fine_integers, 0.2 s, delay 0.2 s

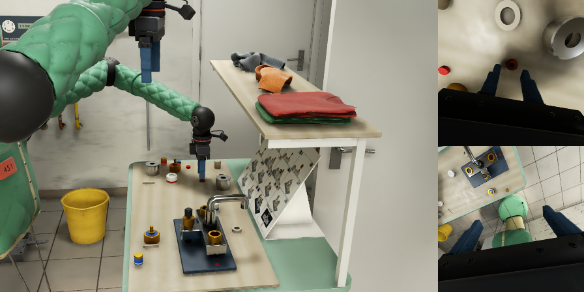R 538 -95 1376, 0 0 -100, 0 -100 0, 110. L 623 487 884, 0 0 -100, 17 -98 0, 37. Camera 712 -1147 1593, -2 94 -35, 100 3 3
53821,-9522,137620,31392,-8,-39,11000,62283,48685,88402,31267,2749,-26,3694

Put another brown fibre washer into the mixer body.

53785,-9526,137639,31400,-1,-48,11000,62444,48885,88434,31303,2754,17,3694
